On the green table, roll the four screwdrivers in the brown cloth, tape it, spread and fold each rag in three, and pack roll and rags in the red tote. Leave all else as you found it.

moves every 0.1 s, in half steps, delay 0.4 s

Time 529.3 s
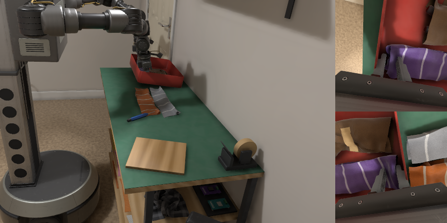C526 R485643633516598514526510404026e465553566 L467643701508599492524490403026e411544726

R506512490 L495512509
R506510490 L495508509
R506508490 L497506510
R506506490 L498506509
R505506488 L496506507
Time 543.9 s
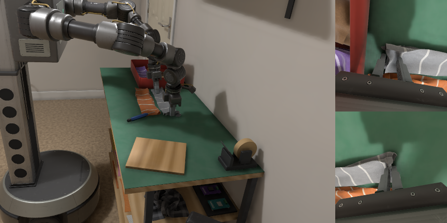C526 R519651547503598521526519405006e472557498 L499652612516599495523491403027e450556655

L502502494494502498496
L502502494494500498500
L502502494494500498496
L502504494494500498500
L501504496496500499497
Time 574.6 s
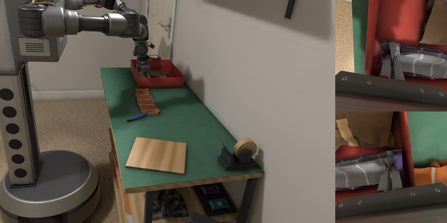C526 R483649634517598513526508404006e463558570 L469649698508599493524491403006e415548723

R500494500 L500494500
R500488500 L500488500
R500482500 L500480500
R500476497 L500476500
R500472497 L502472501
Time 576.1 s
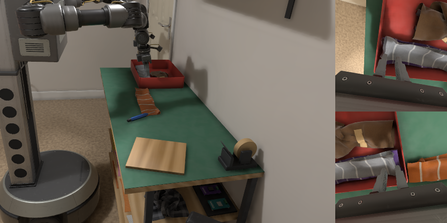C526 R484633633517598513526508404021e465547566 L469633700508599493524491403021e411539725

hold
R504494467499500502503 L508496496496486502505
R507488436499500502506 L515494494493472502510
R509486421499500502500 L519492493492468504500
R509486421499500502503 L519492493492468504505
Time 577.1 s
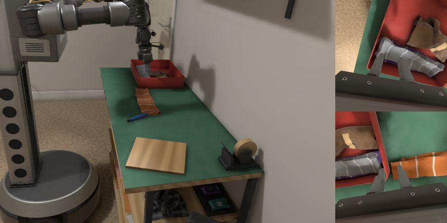C526 R486627616516598512526508404030e470542552 L473629698507599488547486413036e412538724

R505490423497500503503e504484433 L519496493490466502504
R503494422 L519502493489468504500
R502496420496500502504 L519506490486470507504
R502498420 L519508490485470506500
R501500422496500502503 L519508490485470506504
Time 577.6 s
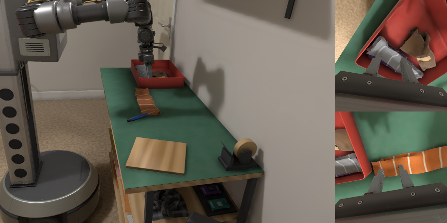C526 R488624598514599510525506403036e473535534 L477627697509598482570481431046e413540724

R498500422 L518508491485470506500
R498500422499500502504 L519508490485468506504
R499500421499500502500 L518508491485470506500
R499500421496500502503 L519508493486470507504
R501500422e482492438 L521510491486470507500
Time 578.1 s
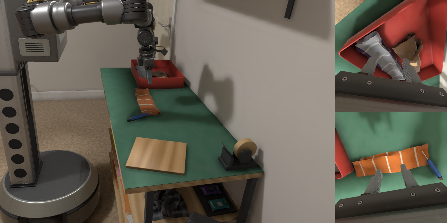C526 R489623575513599507525503403046e473534515 L483629694511595472589478459058e415544723

R501500422497500503504 L518514491485470506500
R501500422 L515520492484470507500
R498500422496502502503 L514526493484472510504
R498500422 L515528492484472510500
R499500426 L514528493482474509500
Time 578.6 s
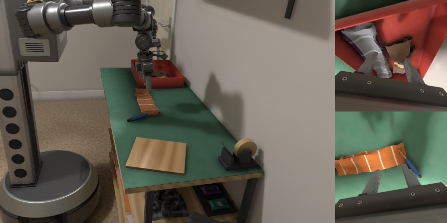C526 R489623554512599505525502403057e470533496 L488631692515592463597480489066e417550722

R502500454499500502500 L508516496488484505500
L501506498
hold
R499500502
L503496497498500499500
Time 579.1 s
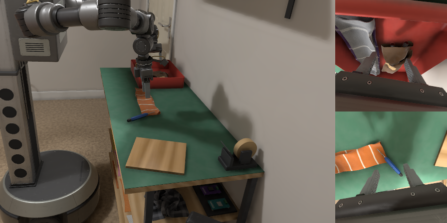C526 R488623535511599503525501403060e463534479 L492637690518587454598488514070e418558720

L512482479487498500500
L525466461473498501500
L532458453466498500500
L533458452464496499500
L530464452464496499500
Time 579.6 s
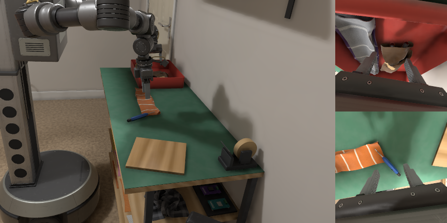C526 R488623533510599503525500403060e462534478 L492638689518586452598489517070e419559720

L527472449464498499500
L526478451464498499500
L526484454466498497500
L522494461470498498500
L516508472477498499500e512530479
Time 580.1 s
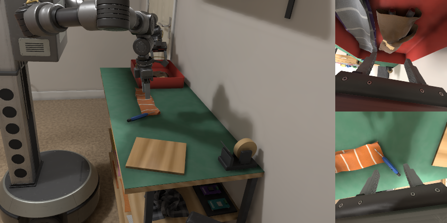C526 R488623533510599503525500403060e462534478 L500628677520567428597495523070e423562715

L509524484
L502536494
L500540500
L500542500
L500540500500500500500
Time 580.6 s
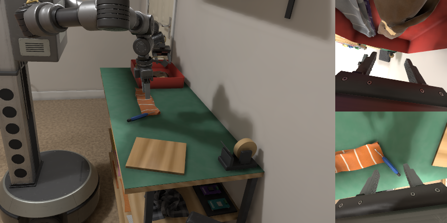C526 R488623533510599503525500403060e462534478 L506627667522546414597500525070e428570708

L500536500
L499528502
L500520500
L500516500
L500514500
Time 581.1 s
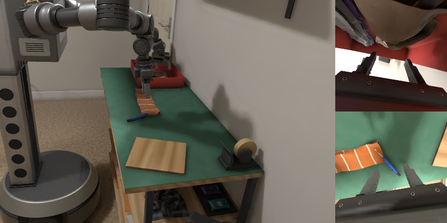C526 R488623533510599503525500403060e462534478 L506636666522546414597500525070e430576703

L500508500
hold
L500500500
hold
R500500500500498500497 L500496500
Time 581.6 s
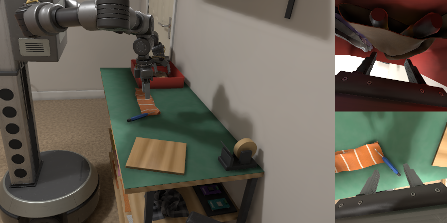C526 R488623533510599503525500403060e462534478 L506642667522546414597500525070e431579700

R500508503496494505500 L500480500
R500516506494490510500 L500462500
R499518507494486513500 L500450500
R499518507494484513496 L499446502
R498520506492486512500 L499442502
R498520506492486512497 L498446506502500501496
R499518507492486512500 L494462516510500503500
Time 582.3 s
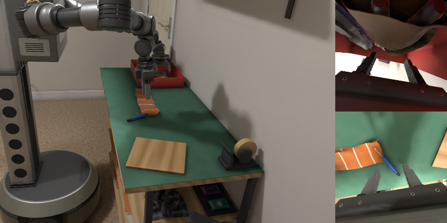C526 R489625534506600501529499404057e464535480 L506638666522546414597500525070e431577702

R500518506494486513500e515500539 L490486528520502504496
R499520504494486513500e515502541 L486506541528502508500
R499518504492484512495e515508541 L484518547532500509496
R499518504492484512500 L483522548535500508500
R500518506494486513500 L481524550535500508496
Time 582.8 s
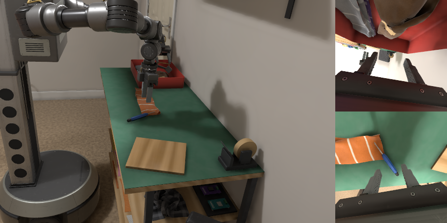C526 R488630535496600495540497409050e468537489 L506626668522547415597500525066e428569709

R499518507494486513500e513504550 L483526551535500508500
R500518506492486512496e512498557 L483532551535500508496
R500516506492486512500e510502556 L483536551535500508500
R500518506492486512497e509508552 L483540551533500510496
R500518506492486512500e508516549 L483542551533500510500
